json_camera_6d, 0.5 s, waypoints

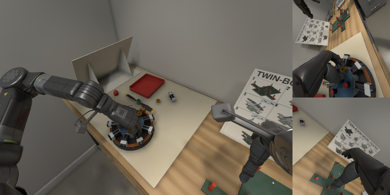R 245 134 304, 8 73 68, 67 -54 51, 96, tips 15 -12 123, 21 106 124, 4 106 125, -13 107 122, -28 104 102. L -66 131 545, 11 55 83, -94 -21 26, 17, tips 14 -29 124, 24 -62 125, 6 -61 125, -9 -41 63, -21 -39 57. Base. Camera 1398, -8 -73 -68
{"right": {"position": [0.245, 0.134, 0.304], "rotation": [-0.738, -0.416, 0.531, 0.670, -0.541, 0.508], "gripper": 0.096, "thumb": [0.015, -0.012, 0.123], "index": [0.021, 0.106, 0.124], "middle": [0.004, 0.106, 0.125], "ring": [-0.013, 0.107, 0.122], "little": [-0.028, 0.104, 0.102]}, "left": {"position": [-0.066, 0.131, 0.545], "rotation": [-0.314, 0.808, -0.498, -0.944, -0.208, 0.258], "gripper": 0.017, "thumb": [0.014, -0.029, 0.124], "index": [0.024, -0.062, 0.125], "middle": [0.006, -0.061, 0.125], "ring": [-0.009, -0.041, 0.063], "little": [-0.021, -0.039, 0.057]}, "base": [0.000, 0.000, 0.000]}

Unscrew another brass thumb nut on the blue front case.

{"right": {"position": [0.245, 0.134, 0.304], "rotation": [-0.738, -0.416, 0.531, 0.670, -0.541, 0.508], "gripper": 0.096, "thumb": [0.015, -0.012, 0.123], "index": [0.021, 0.106, 0.124], "middle": [0.004, 0.106, 0.125], "ring": [-0.013, 0.107, 0.122], "little": [-0.028, 0.104, 0.102]}, "left": {"position": [-0.064, 0.131, 0.544], "rotation": [0.542, 0.699, -0.466, -0.838, 0.412, -0.358], "gripper": 0.002, "thumb": [0.017, -0.041, 0.121], "index": [0.022, -0.054, 0.123], "middle": [0.006, -0.055, 0.123], "ring": [-0.010, -0.041, 0.059], "little": [-0.021, -0.039, 0.053]}, "base": [0.000, 0.000, 0.000]}
